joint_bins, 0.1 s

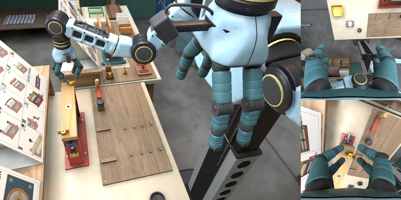R joints 33 2 10 79 -5 -111 149, 533 -303 1036, 0 0 -100, -94 -34 0, 30, tips 18 -23 131, 19 23 131, -19 23 131, -19 -23 131. L joints 169 72 -120 124 -44 116 -34, 272 281 1418, 0 0 -100, 0 -100 0, 112, tips 19 66 131, 19 -66 131, -19 -66 131, -19 66 131. Torso joints 899. Base. Camera 418 487 1636, -21 -69 -69, -97 22 7

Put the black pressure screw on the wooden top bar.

123 136 121 138 142 123 108 98 128 128 128 128 128 128 128 128 128 128 128 128 128 128 128 128 128 128 128 255 128 128 128 128 128 128 128 128 128 128 128 128 128 128 128 128
